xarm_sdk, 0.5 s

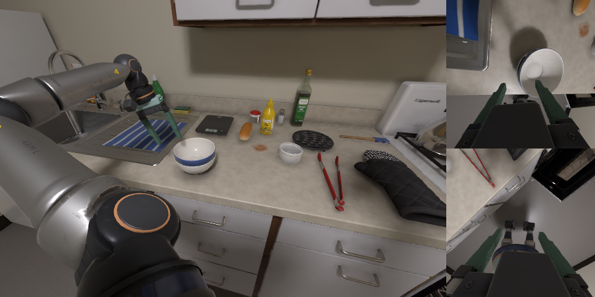R 410 13 1221, 0 0 -100, 0 -100 0, 80. L 192 604 1050, 27 -15 -95, 83 -48 30, 64. Camera 86 76 1343, 44 71 -55, 85 -52 0
right.set_servo_cartesian([410.3, 12.7, 1220.8, 180.0, 0.0, 0.0])
right.set_gripper_position(850)
left.set_servo_cartesian([191.8, 604.2, 1050.2, 162.3, -0.2, 60.1])
left.set_gripper_position(680)

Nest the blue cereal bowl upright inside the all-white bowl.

right.set_servo_cartesian([410.4, 12.8, 1220.8, 180.0, 0.0, 0.1])
left.set_servo_cartesian([175.5, 613.9, 1108.3, 162.3, -0.1, 60.0])
left.set_gripper_position(850)
